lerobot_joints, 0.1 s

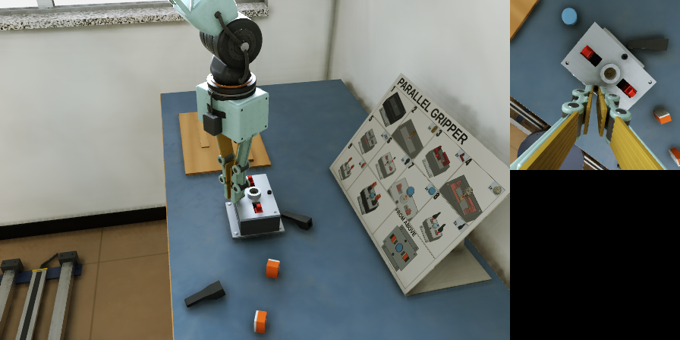R joints -17 36 107 0 37 -16, 736 217 100, 0 0 -100, 55 -83 0, 8. Torso joints 22. Camera 628 -513 710, 16 78 -60, 98 -20 1
{"j1.pos": -17.1, "j2.pos": 36.3, "j3.pos": 106.9, "j4.pos": -0.2, "j5.pos": 36.8, "j6.pos": -16.3, "grip.pos": 4, "t1.pos": 22.2}

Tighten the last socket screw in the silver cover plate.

{"j1.pos": -17.1, "j2.pos": 36.3, "j3.pos": 106.9, "j4.pos": -0.2, "j5.pos": 36.8, "j6.pos": -14.8, "grip.pos": 0, "t1.pos": 22.2}
